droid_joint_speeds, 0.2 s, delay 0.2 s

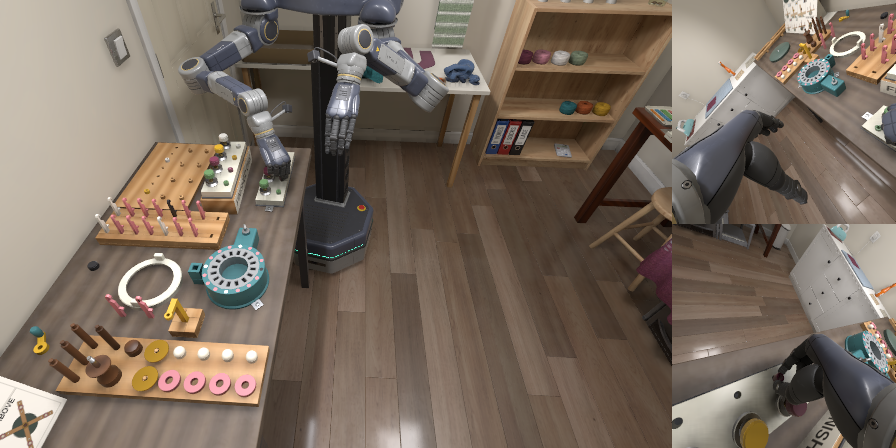R joints 23 74 -86 83 70 -61 6, 521 10 898, -6 -9 -99, 59 80 -11, 3, tips 15 34 125, 16 59 125, 7 45 62, -10 43 55, -22 42 51. L joints 41 82 -55 94 56 -97 38, 559 204 1097, 0 0 -100, -100 0 0, 96, tips 15 12 123, 21 -106 124, 4 -106 125, -13 -107 122, -28 -104 102. Torso joints 567. Base. Camera 1361 421 1629, -67 -18 -72, -27 96 1

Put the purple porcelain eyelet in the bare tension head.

[-0.04, 0.00, 0.00, -0.05, 0.00, 0.01, -0.01, 1.00, 0.000, 0.000, 0.000, 0.000, 0.000, 0.000, 0.000, 0.000, 0.000, 0.000, 0.000, 0.000, 0.000, 0.000, 0.000, 0.01, 0.00, 0.00, 0.00, 0.00, 0.00, -0.01, 0.00, 0.000, 0.000, 0.000, 0.000, 0.000, 0.000, 0.000, 0.000, 0.000, 0.000, 0.000, 0.000, 0.000, 0.000, 0.000, 0.000, 0.000, 0.000, 0.00]
